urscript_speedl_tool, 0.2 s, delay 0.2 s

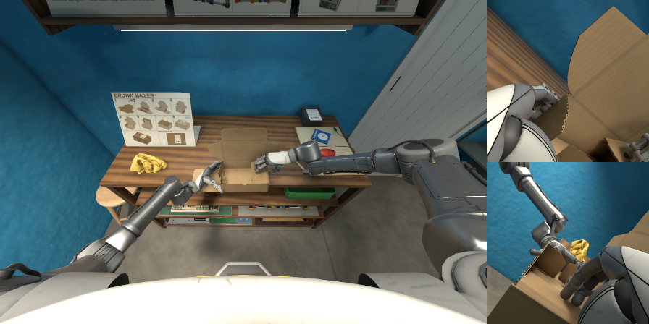R 99 659 444, -42 91 0, -91 -42 0, 49, tips 13 19 134, 25 84 135, 6 86 135, -11 82 132. L -92 684 441, 100 8 -1, -1 -1 -100, 104, tips 6 33 120, 26 -133 120, 6 -132 123, -12 -132 120. Base. Head 0 52. Camera 1546, 0 79 61, 100 0 0

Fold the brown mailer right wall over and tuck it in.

speedl(in_tool([0.001, -0.008, 0.024, 0.46, 0.00, 0.01]), a=5) # right
rq_move(185) # right
set_thumb([0.004, 0.007, 0.003]) # right
set_index([0.000, -0.008, 0.000]) # right
set_middle([0.000, -0.013, 0.001]) # right
set_ring([0.000, -0.013, 0.000]) # right
speedl(in_tool([0.000, 0.000, 0.000, 0.00, 0.00, 0.00]), a=5) # left
rq_move(0) # left
set_thumb([-0.005, 0.003, -0.003]) # left
set_index([0.000, 0.000, 0.000]) # left
set_middle([0.000, 0.000, 0.000]) # left
set_ring([0.000, 0.000, 0.000]) # left
set_base([0.000, 0.000, 0.00])
set_head([0.00, 0.00])
